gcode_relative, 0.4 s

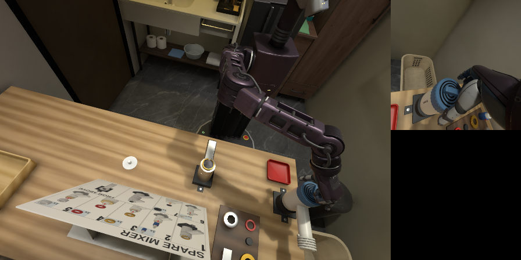R 590 94 185, 0 0 -100, 80 60 0, 61, tips 13 -11 103, 12 88 104, 5 37 63, -8 34 56, -18 33 50. Base. Camera 763 -305 693, -57 3 -82, -8 99 10

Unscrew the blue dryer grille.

G91 G1 X-23.5 Y1.0 Z3.9 A-0.1 B-0.2 C-9.2 S60.3
